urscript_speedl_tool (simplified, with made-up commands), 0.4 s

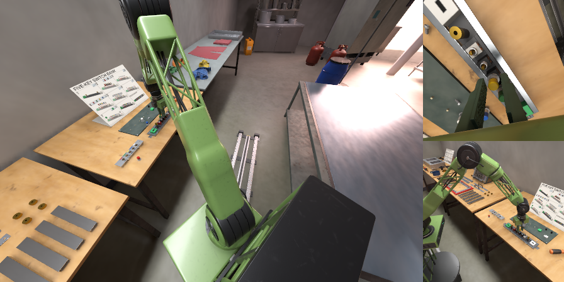R -354 628 828, 0 100 0, 78 0 -62, 26. Base. Camera 676, 0 74 68, 100 0 0

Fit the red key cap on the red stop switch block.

speedl(in_tool([0.000, 0.000, -0.020, 0.00, 0.00, 0.00]), a=5)
rq_move(192)
set_base([0.000, 0.000, 0.000])
